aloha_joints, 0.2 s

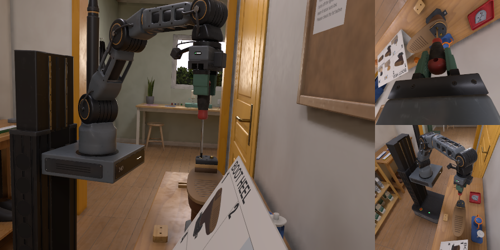R joints 31 30 61 0 89 164, 508 -274 370, 1 -1 -100, 26 96 -1, 31. Torso joints 505. Base. Camera 637 -1035 390, -21 97 -14, 97 22 5
[0.547, 0.518, 1.061, -0.006, 1.552, 2.861, 0.33, 0.505, 0.000, 0.000, 0.000]

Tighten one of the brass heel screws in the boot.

[0.548, 0.519, 1.046, -0.002, 1.572, 2.834, 0.23, 0.505, 0.000, 0.000, 0.000]
